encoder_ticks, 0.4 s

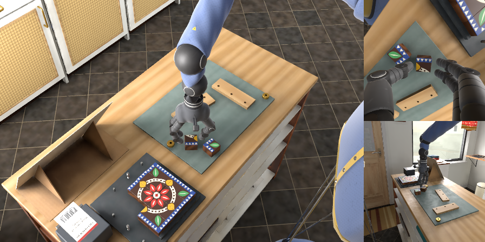R joints 96 34 -124 119 -61 -11 150, 603 -159 78, 1 0 -100, 93 36 1, 53, tips 0 -38 176, 15 37 178, -15 37 178. Torso joints 855. Base. Camera 396 609 1189, 18 -58 -79, -95 -31 1
3138,2439,642,3404,1357,1927,3752,53,0,-38,176,15,37,178,-15,37,178,855,0,0,2048

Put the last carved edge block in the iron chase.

3137,2441,641,3404,1358,1926,3750,53,0,-38,176,15,36,178,-15,37,178,855,0,0,2048
